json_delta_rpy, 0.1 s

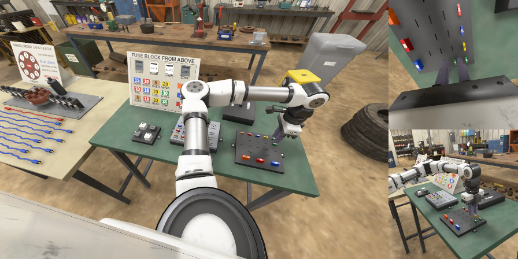R 658 -259 75, 0 1 -100, 100 -1 0, 20. Base. Camera 245 17 541, 62 15 -77, 23 -97 0

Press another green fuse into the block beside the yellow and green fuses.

{"arm": {"position": {"x": 0.4, "y": -4.5, "z": -7.0}}}
